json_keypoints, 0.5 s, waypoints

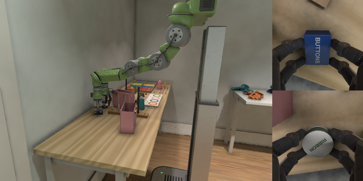R 632 -60 18, 0 0 -100, 17 99 0, 36, tips 18 -26 147, 18 27 147, -18 27 147, -18 -27 147. L 626 76 22, 0 0 -100, -44 90 0, 39, tips 18 27 147, 18 -28 147, -18 -28 147, -18 28 146. Base. Camera 57 1173 487, 24 -94 -25, -97 -25 2
{"right": {"points": [632.7, -59.9, 137.8, 627.5, -87.9, 17.9, 637.2, -32.3, 17.8], "thumb": [18.5, -25.7, 146.9], "index": [18.4, 26.8, 147.0], "middle": [-18.4, 27.1, 146.6], "ring": [-18.4, -26.7, 146.6]}, "left": {"points": [626.5, 76.3, 141.5, 613.4, 102.7, 21.5, 639.5, 49.7, 21.5], "thumb": [18.0, 26.9, 146.7], "index": [18.4, -28.1, 146.6], "middle": [-18.4, -27.7, 146.6], "ring": [-18.4, 27.9, 146.3]}, "base": [0.0, 0.0, 0.000]}

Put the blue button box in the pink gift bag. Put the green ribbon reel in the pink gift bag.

{"right": {"points": [632.7, -59.9, 137.9, 629.4, -77.0, 17.9, 635.3, -43.2, 17.8], "thumb": [18.5, -10.3, 141.5], "index": [18.4, 5.9, 139.8], "middle": [-18.4, 5.8, 139.4], "ring": [-18.4, -6.2, 139.4]}, "left": {"points": [626.4, 76.3, 141.5, 617.3, 94.7, 21.5, 635.5, 57.6, 21.6], "thumb": [18.0, 14.3, 142.1], "index": [18.4, -8.8, 140.0], "middle": [-18.4, -8.3, 140.0], "ring": [-18.4, 9.8, 140.5]}}
